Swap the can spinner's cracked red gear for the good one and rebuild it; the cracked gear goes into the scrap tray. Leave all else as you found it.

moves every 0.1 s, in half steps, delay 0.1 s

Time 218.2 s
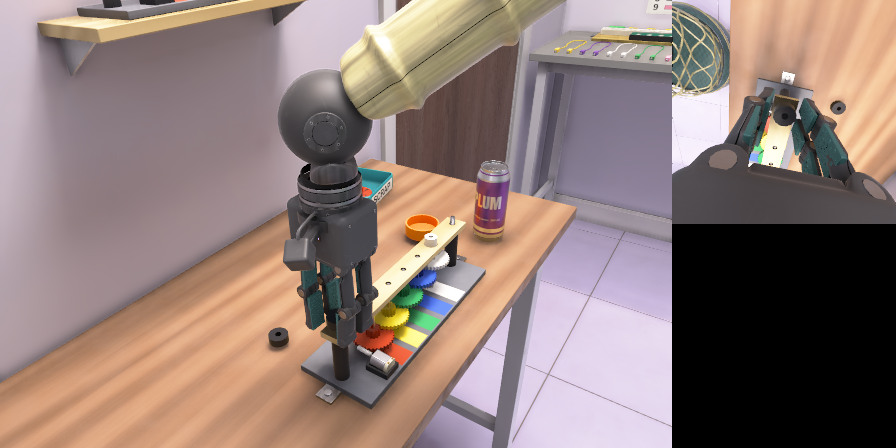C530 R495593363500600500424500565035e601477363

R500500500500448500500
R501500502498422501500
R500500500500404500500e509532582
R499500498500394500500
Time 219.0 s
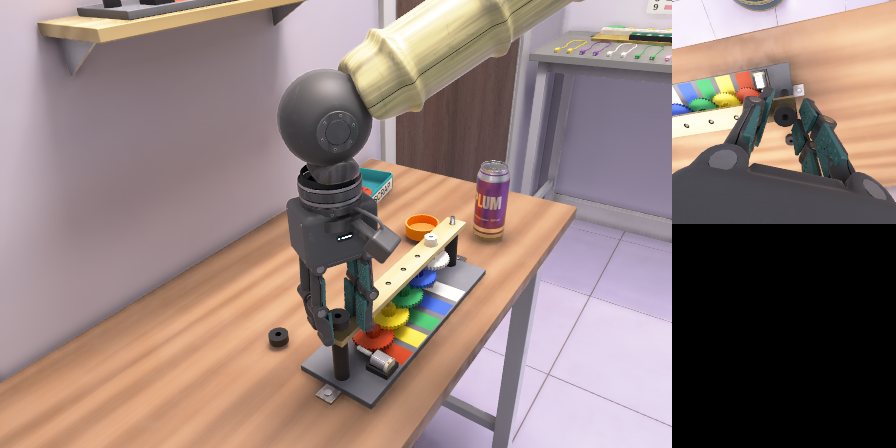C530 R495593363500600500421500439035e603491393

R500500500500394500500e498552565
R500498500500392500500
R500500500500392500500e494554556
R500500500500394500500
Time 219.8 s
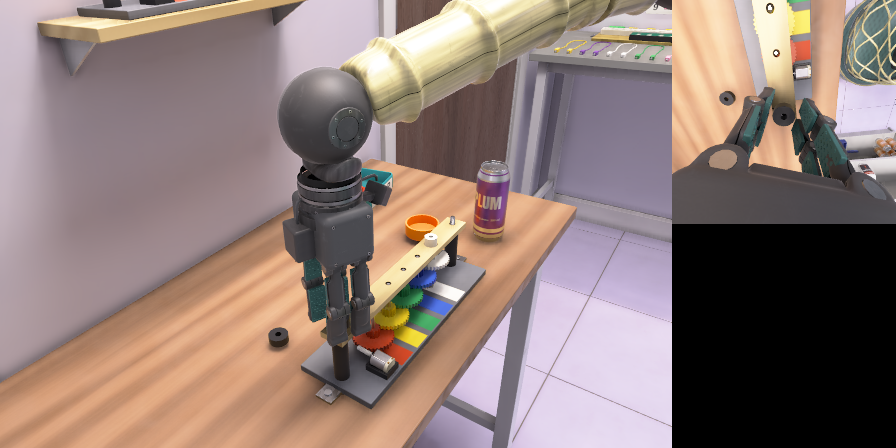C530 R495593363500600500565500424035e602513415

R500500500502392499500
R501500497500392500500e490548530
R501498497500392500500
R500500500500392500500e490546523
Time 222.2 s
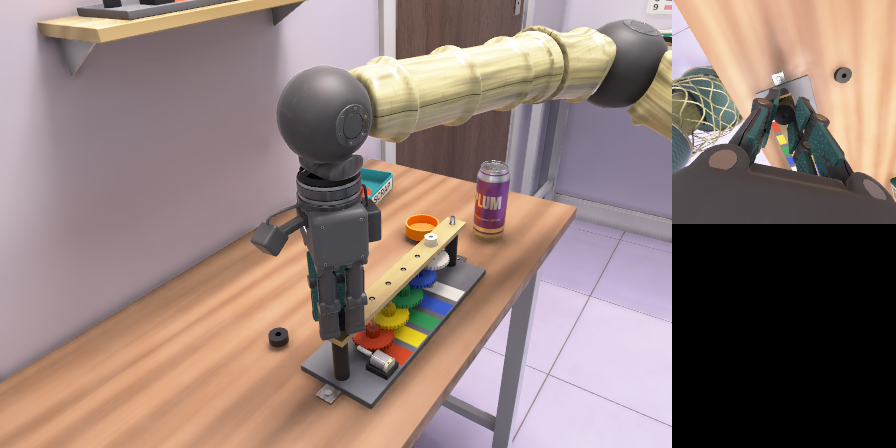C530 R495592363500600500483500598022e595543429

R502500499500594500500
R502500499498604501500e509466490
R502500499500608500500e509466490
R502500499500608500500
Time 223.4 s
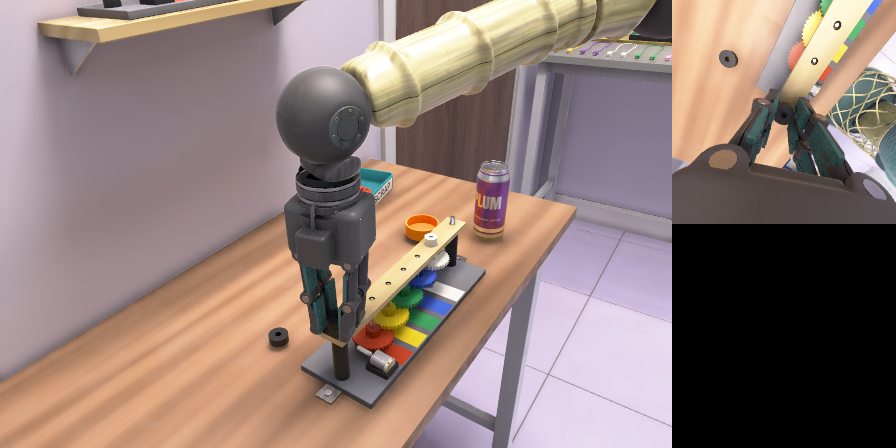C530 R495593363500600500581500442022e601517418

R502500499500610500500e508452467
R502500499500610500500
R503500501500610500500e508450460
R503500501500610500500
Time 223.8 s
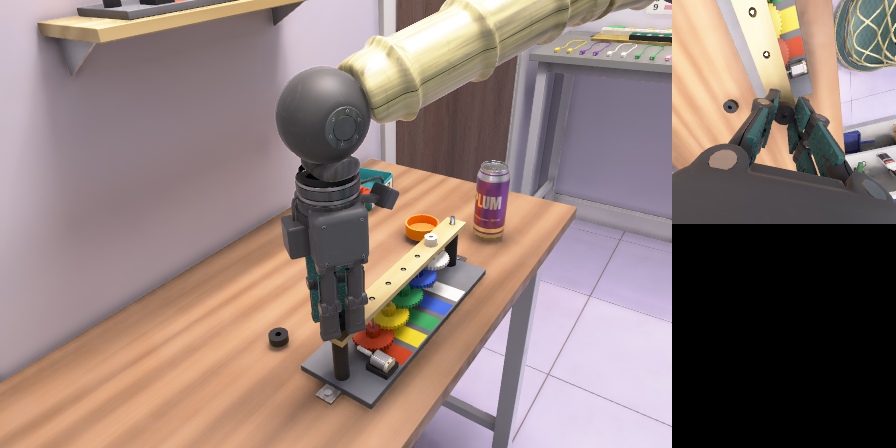C530 R495593363500600500513500401022e602506410

R502500499500608500500e506448450
R502500499500608500500
R502500499500610500500e503450443
R502500499500610500500
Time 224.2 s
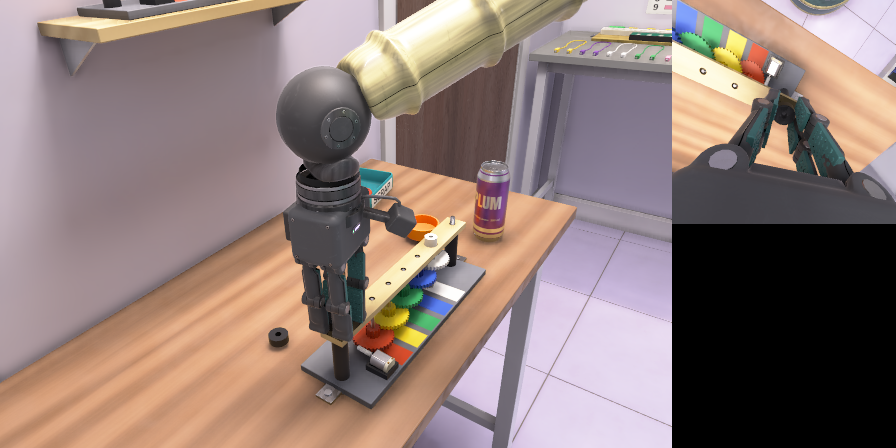C530 R495593363500600500437500422022e603495398

R502500499500610500500e501450433
R502500499500610500500
R502500499500610500500e497456423
R502500499500608500500
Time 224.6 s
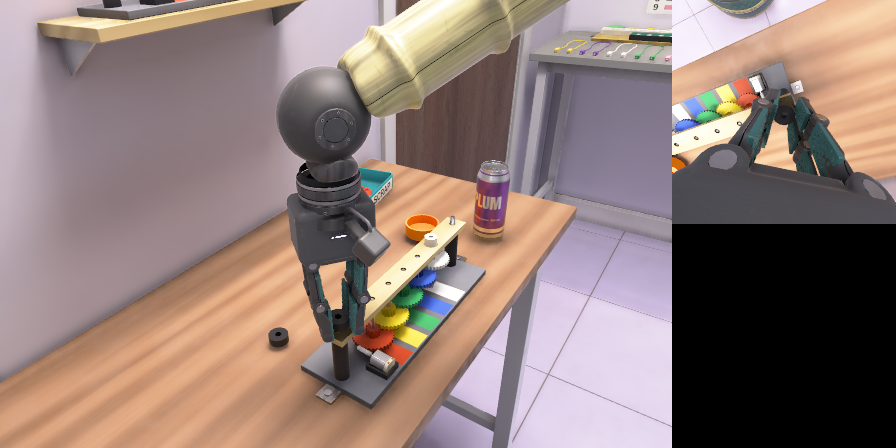C530 R495593363500600500400500493022e603485383

R502500499500608500500e494460414
R502500499500596500500
R502500499500578500500
R502500499500550500500e496488458
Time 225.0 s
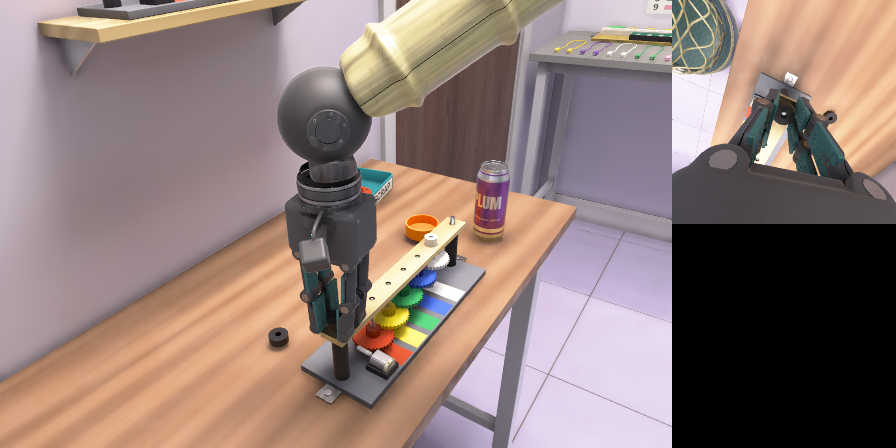C530 R495593363500600500419500559022e602478366

R502500499500522500500
hold
hold
R502500499500500500513
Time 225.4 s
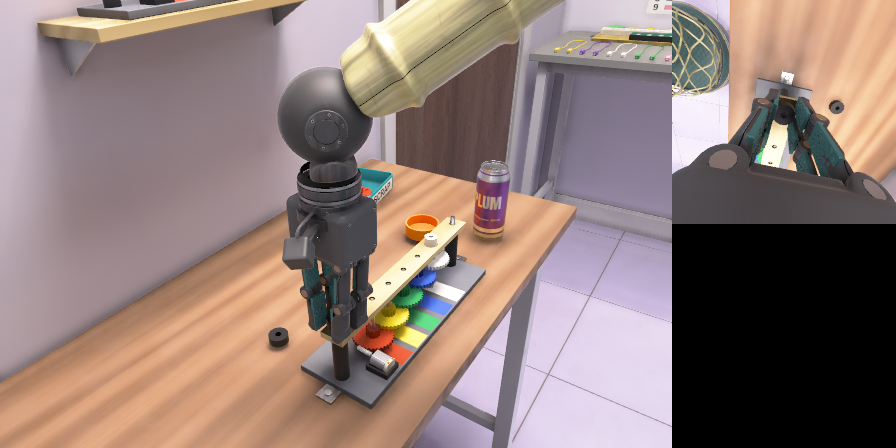C530 R495593363500600500425500566022e602477364

hold
hold
hold
R500500500499492498500
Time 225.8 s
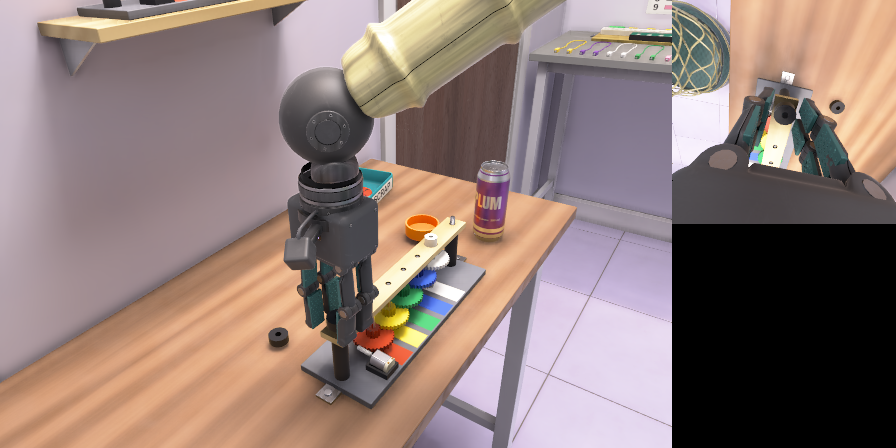C530 R495593362500600500425500566035e602477364

R500498500500468500500
R498500501500440500500e506516553
R500500500500414500500
R501502502500398500500e505536584
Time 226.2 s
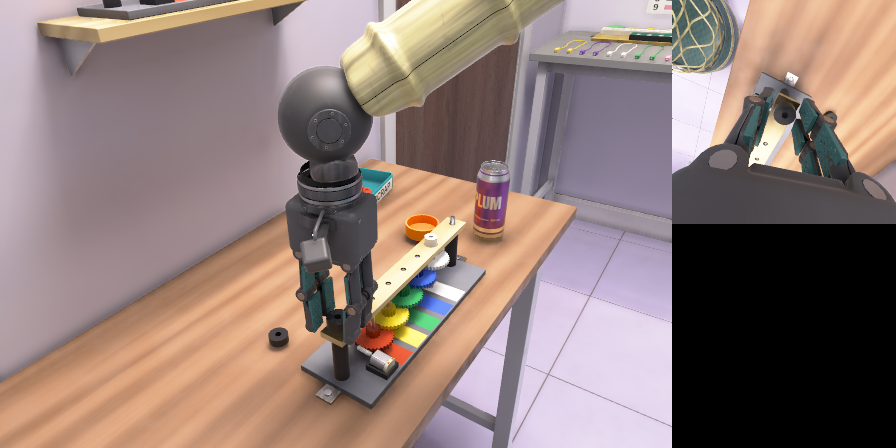C530 R495593363500600500404500530035e603481374

R502500499500394500500
R500500500500394500500e502546581
R499500498500392500500
R498502501500392500500e498550572
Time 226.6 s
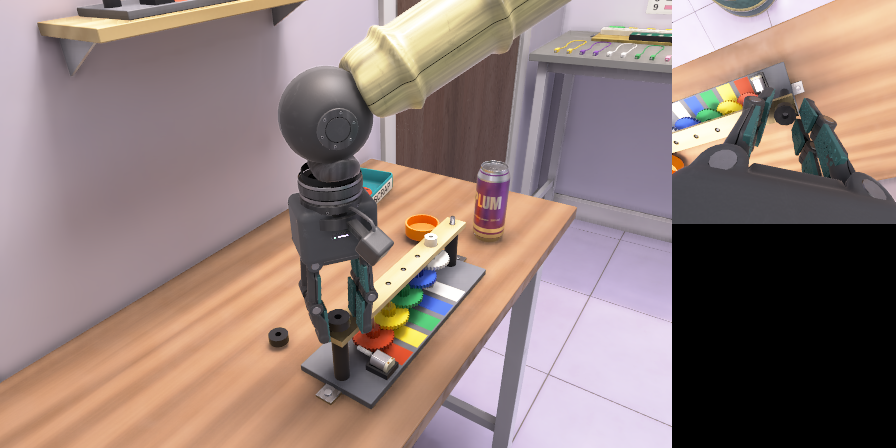C530 R495593363500600500413500451035e604490391

R500500500500392500500e497552568
R500500500502392499500e495554562
R500500500502394499500
R499502498500394500500e494552550
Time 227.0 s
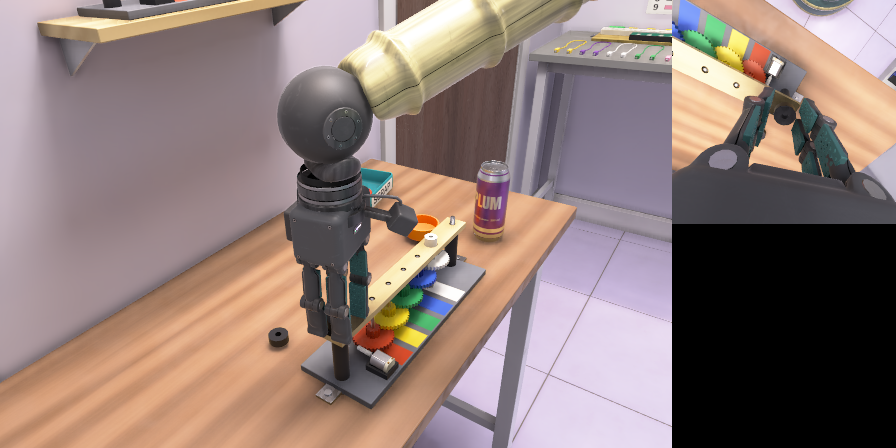C530 R495593363500600501475501403035e603501405

R501502497499392498500
R500502500499392498500e493554546
R500500500500392500500
R500500500500392500500e493552537
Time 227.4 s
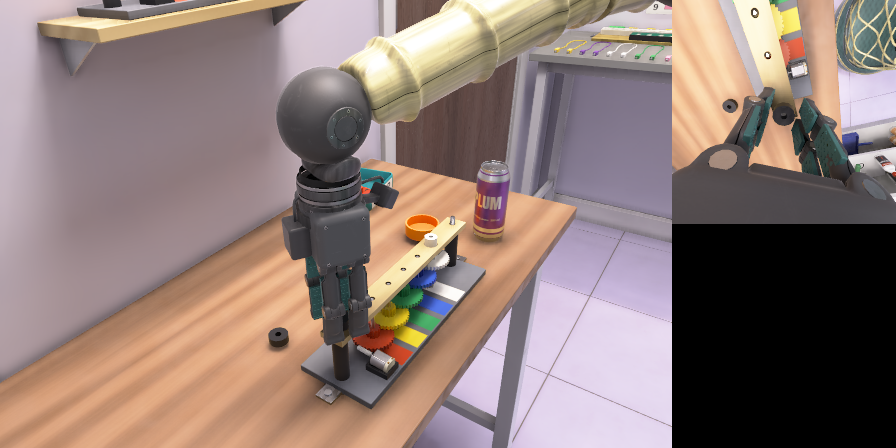C530 R495593363500600500553500415035e602512414

R499500498500392500500
R500500500500392500500e491550532
R499500498500392500500
R500502500500392500500e491548525
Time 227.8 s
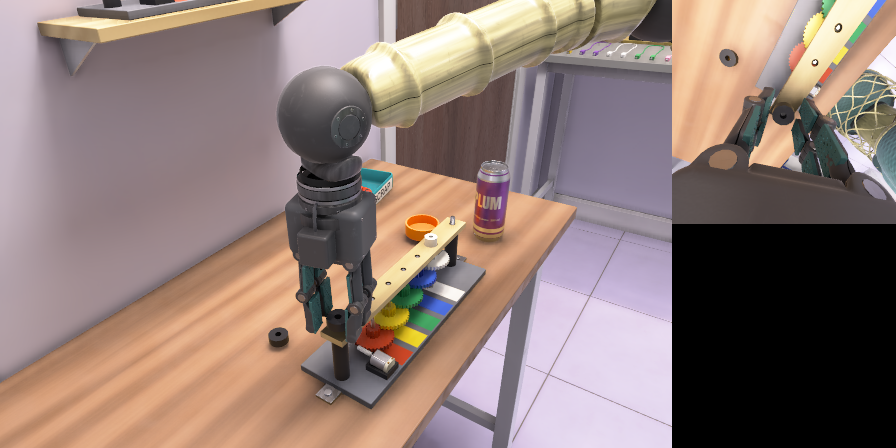C530 R495593363500600500598500481035e600522421

R500500500500394500500e490548523
R500500500500394500500e491546521
R499500498500392500500
R501502497500392500500e489542515
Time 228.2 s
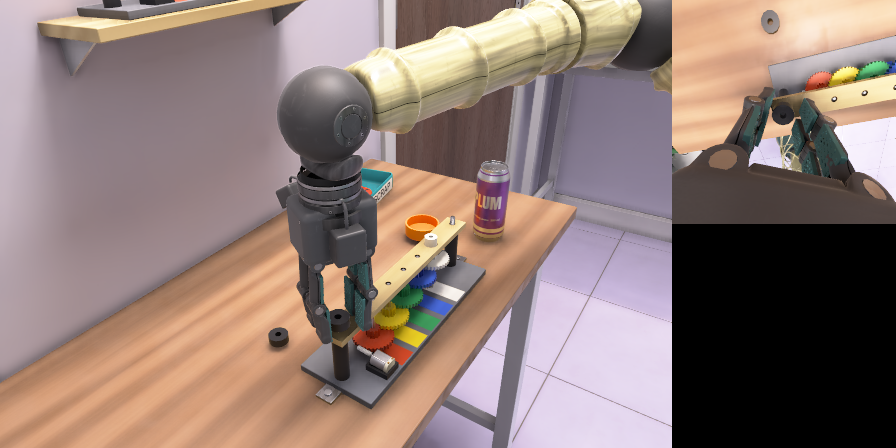C530 R495593363500600500582500558035e598532426

R499500498500392500500
R500500500500392500500e490540513
R500500500500394500500e490540513
R500500500500400500500e491536510
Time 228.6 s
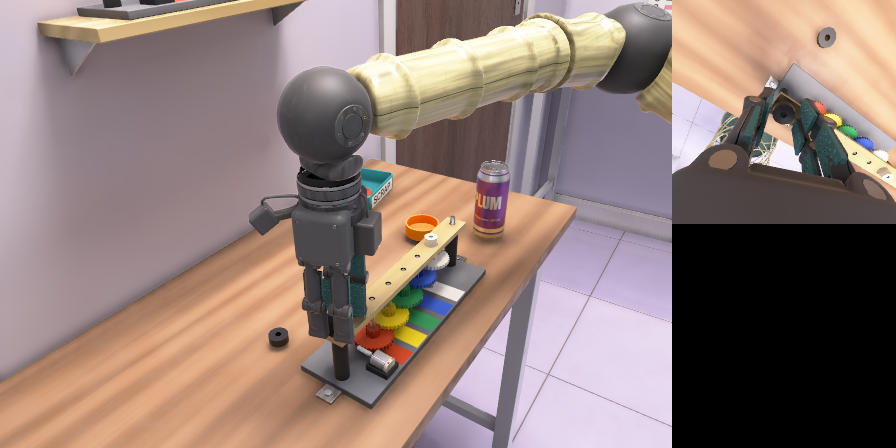C530 R495593363500600499515501599035e596541429

R500500500500416500500
R499500498500434500500e493522505
R499498498500464500500
hold
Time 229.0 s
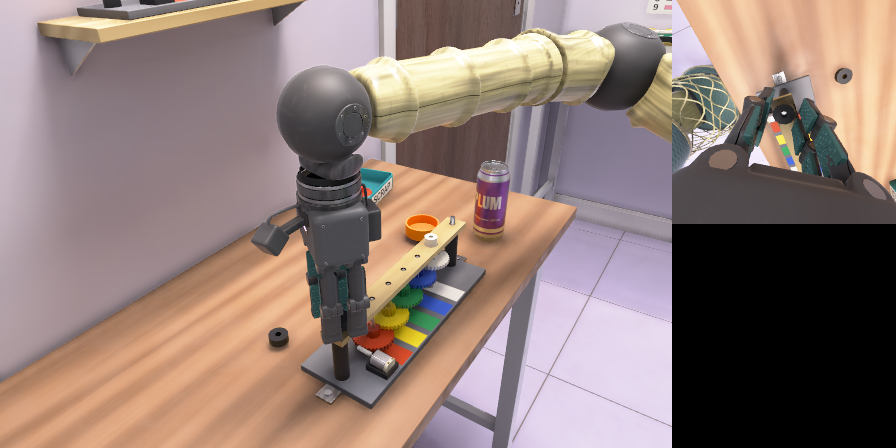C530 R495592363500600499467501594035e595545430

hold
R500500500500500500465
hold
hold
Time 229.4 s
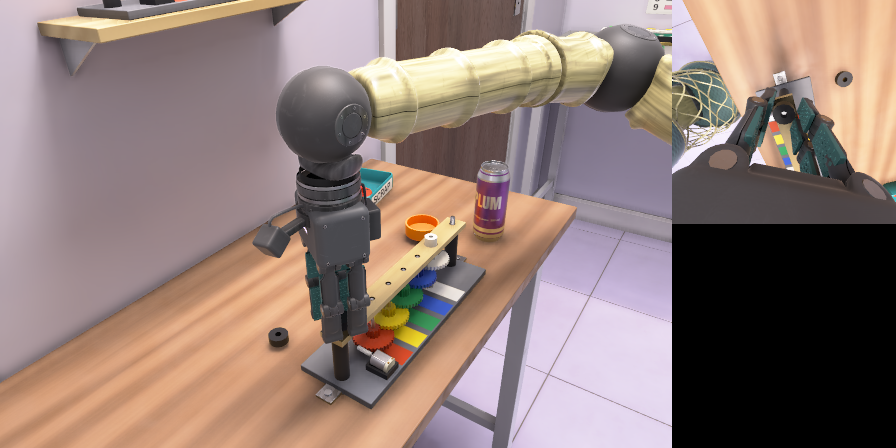C530 R495593363500600499466501594025e595545430

hold
R500500500500506500500
R500500500502530499500
R500500500502558499500e504480494
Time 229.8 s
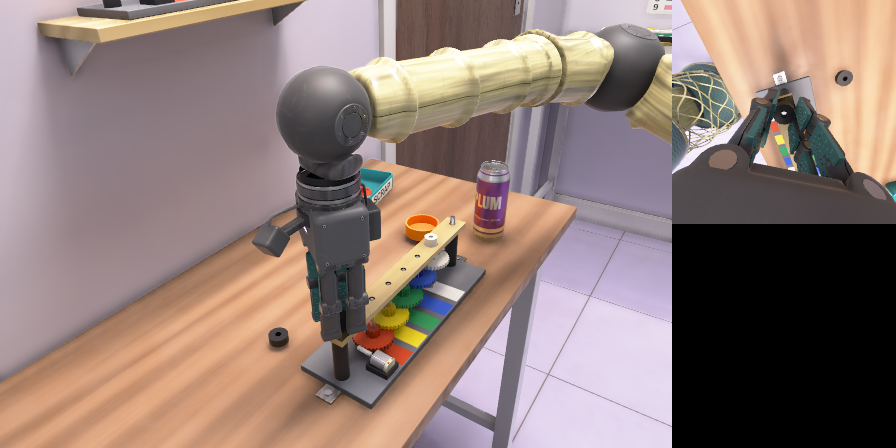C530 R495593363500600499475501597024e595544430

R500500500502580499500e506476493
R500500500500596500500e507470491
R500500500502604499500e509464490
R500500500502606499500
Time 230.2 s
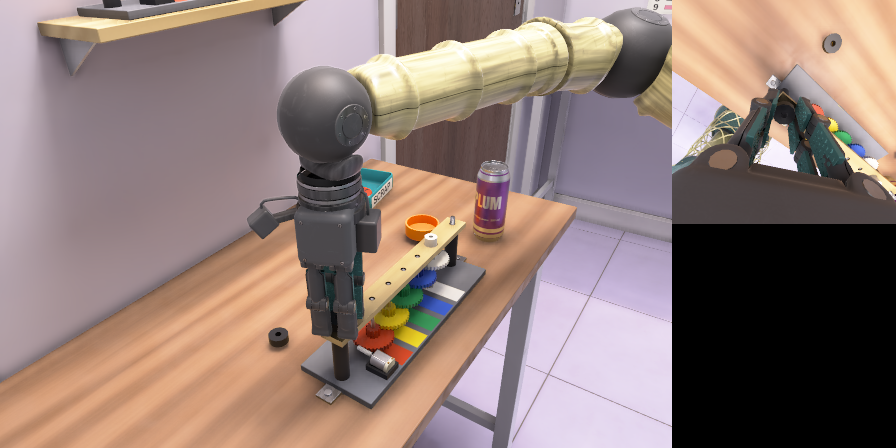C530 R495593363500600500542501591024e596538428

R500500500500608500500e509460486
R500500500502608499500
R500500500502608499500e508458482
R501500502500608500500
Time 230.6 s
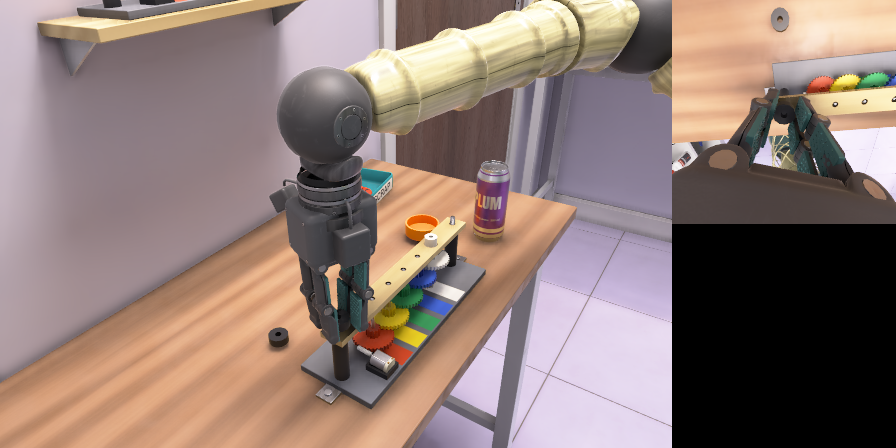C530 R495593362499600500595501532024e599529424

R501500502500608500500e509458479
R501502502502608499500
R503502501502608499500e507454474
R503502501501608497500
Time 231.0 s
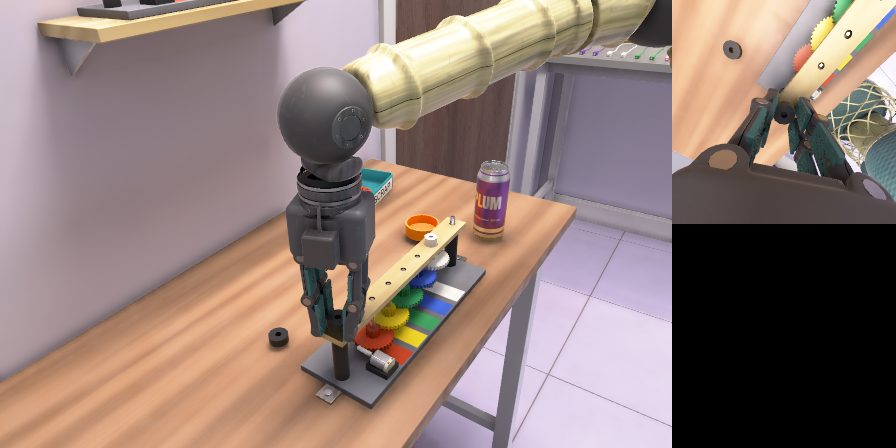C530 R495593362499600500588501453024e601520420

R503502501499608498500e506452467
R503500501499608498500e506454465
R503500501499608498500e505452464
R503500501499608498500e505450459
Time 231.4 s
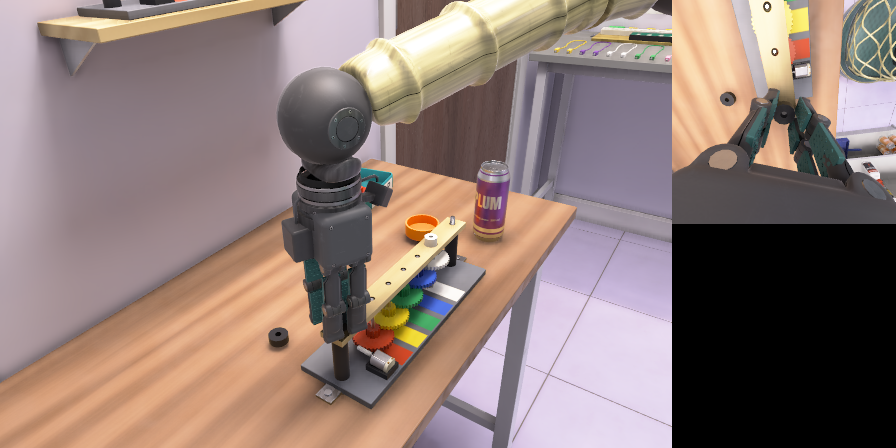C530 R495593362499600500527500404024e602509412

R503502501499608498500e506450455
R503502501499608498500e504450451
R503502501499608498500e503450449
R502500499499608498500
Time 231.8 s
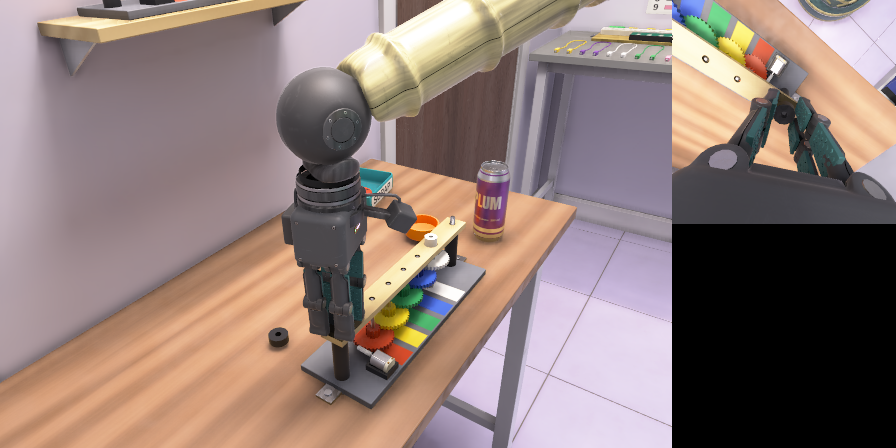C530 R495593363500600500448500414024e603498402

R504500499500608500500e503450438
R504500499500608500500
R502500499500608500500e500454429
R502500499500608500500
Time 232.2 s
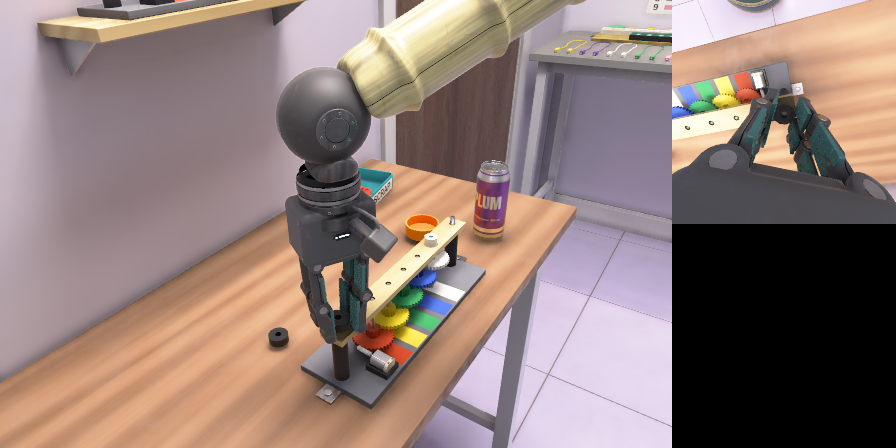C530 R495593363500600500402500479024e603488388

R502500499500608500500e495456418
R502500499502604499500
R502500499502590499500e492470426
R502500499502570499500
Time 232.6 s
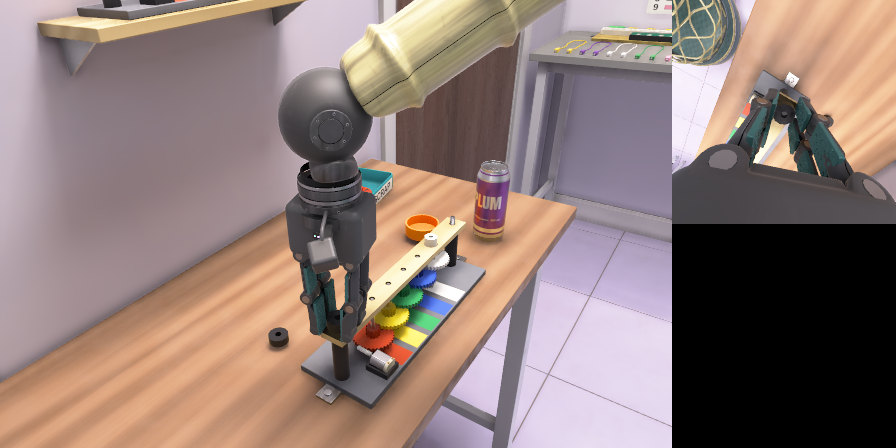C530 R495593363500600500415500552024e602479371

R502500499500538500500
hold
hold
R500500500500500500511
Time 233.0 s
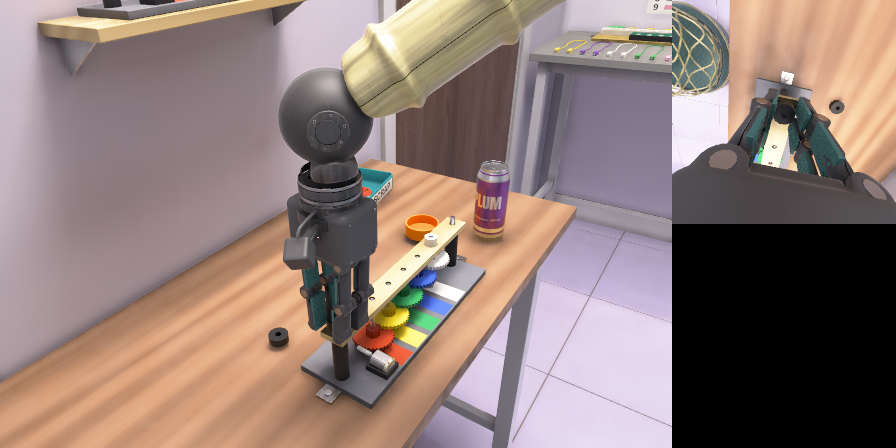C530 R495593363499600500425500566024e602478367

hold
hold
hold
R501500497499494498500
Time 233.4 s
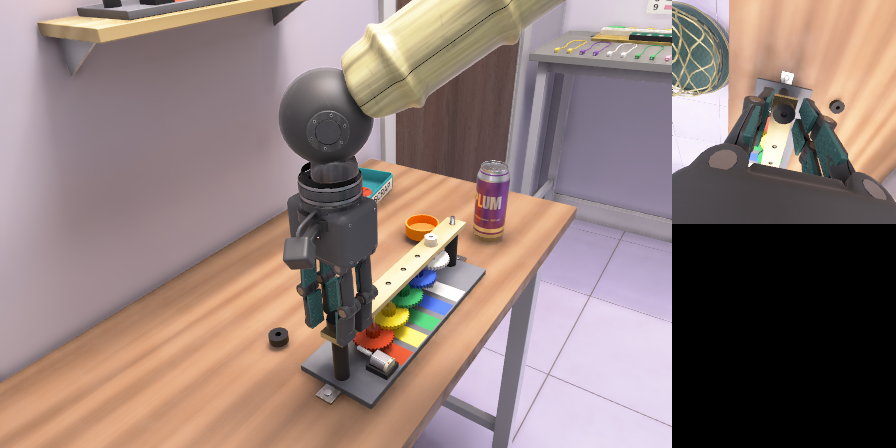C530 R495593363500600500425500566035e602478367

R501500497499472498500
R500500500500446500500
R501500502501420502500e508526568
R500500500500400500500
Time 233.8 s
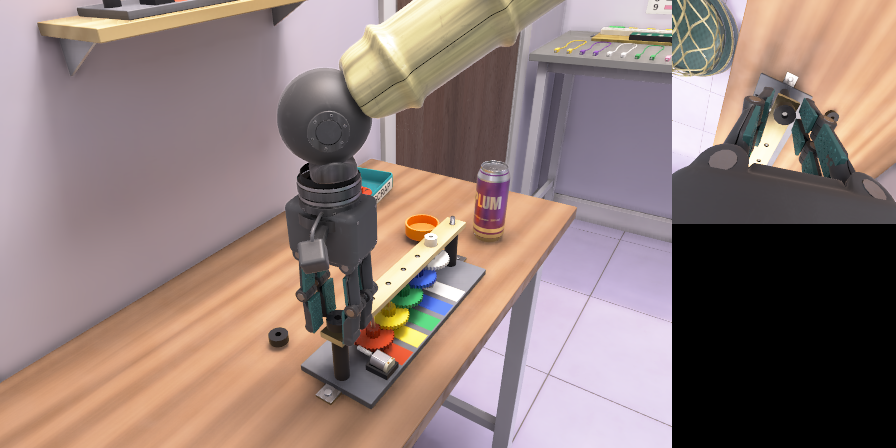C530 R495593362500600500406500534035e603481375

R500502500500394500500e504542585
R500500500500392500500
R500500500500392500500e502548575
R500500500500392500500e498552572
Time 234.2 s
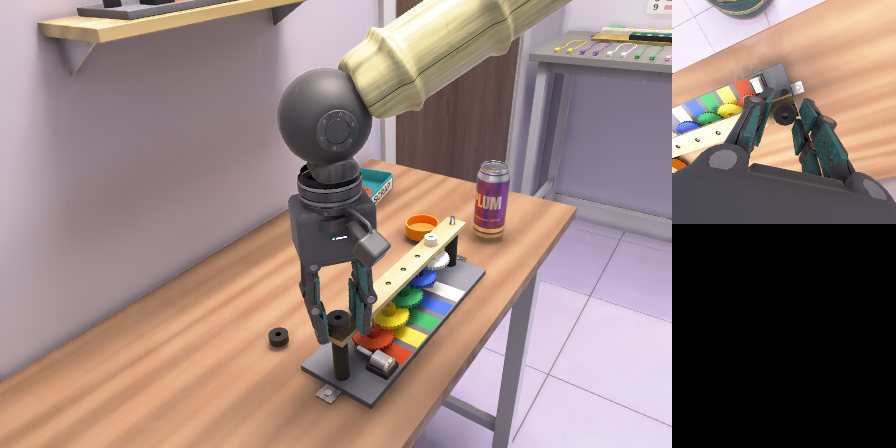C530 R495593363500600500411500455035e603490392

R500502500500394500500e496552566
R500500500500392500500
R500500500502392499500e494552554
R500500500502392499500
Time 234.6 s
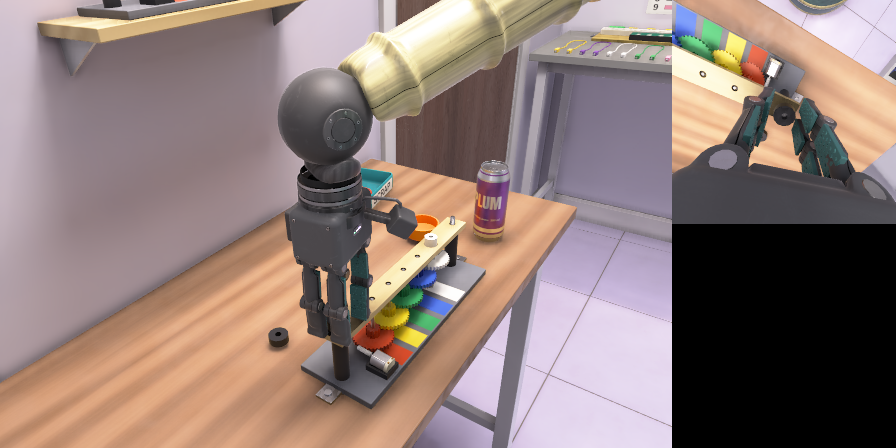C530 R495593363500600500471500404035e603502406

R499502498500392500500e493554548
R499500498500394500500
R500500500500394500500e492552540
R499500498500392500500
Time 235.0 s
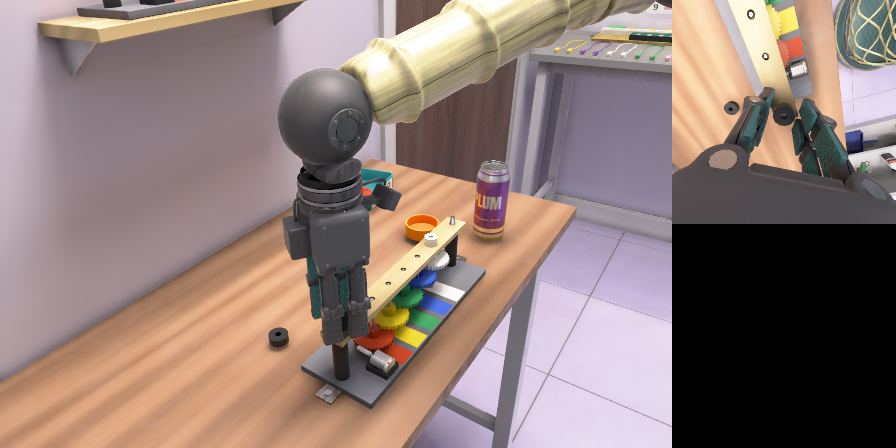C530 R495593363500600501550501413035e602513415

R500502500499392498500e492552533
R500500500500392500500
R500500500500392500500e491550527
R501500497500392500500
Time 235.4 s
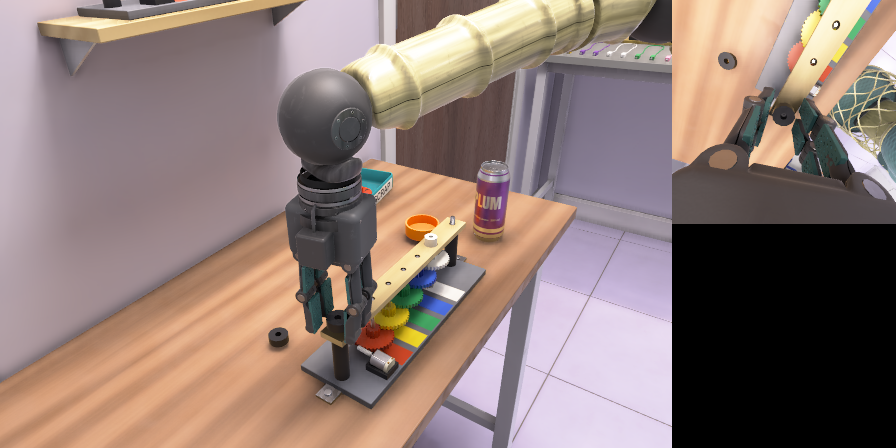C530 R495593363500600500597500477035e600523422

R499502498500392500500e490546523
R500500500500392500500e489546522
R500500500502392499500e490544517
R500500500500394500500
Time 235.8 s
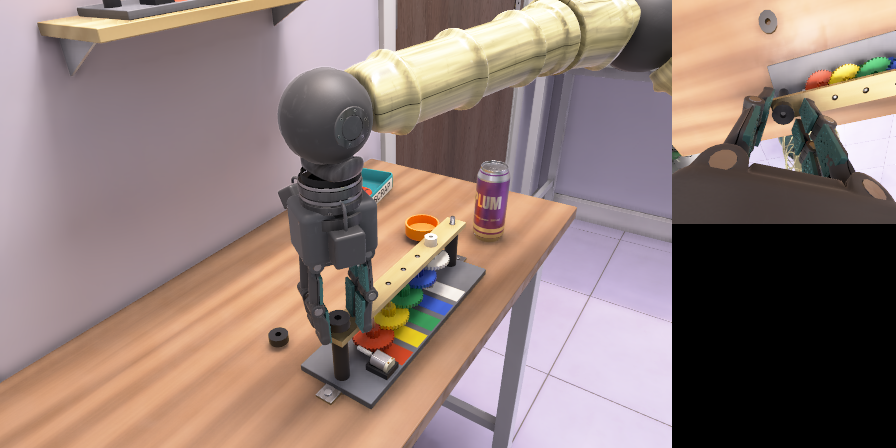C530 R495593363500600500584500555035e598533426

R499500498500394500500e491540514
R499500498500396500500
R500502500500398500500e489538511
R500500500500398500500
